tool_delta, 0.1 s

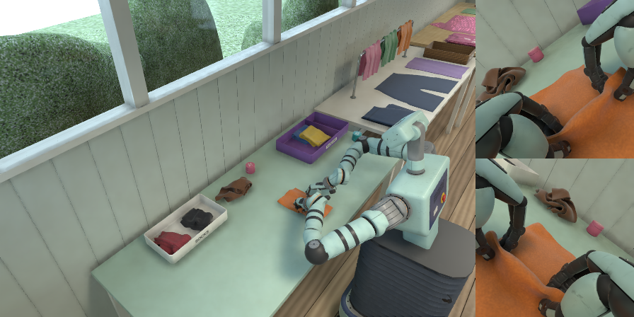R 319 1248 1315, -20 97 -15, -83 -9 55, 7, tips 14 33 102, 18 52 104, 4 54 104. L 261 1249 1247, 11 97 23, 69 9 -72, 9, tips 14 -33 103, 18 -52 105, 4 -55 104. Base. Camera 1267, -3 59 80, 100 5 0

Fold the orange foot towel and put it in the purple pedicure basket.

R503501488500500500493t500511496i500491497m500494499 L502499488499500500491t500489496i499510497m500505499 B500500500
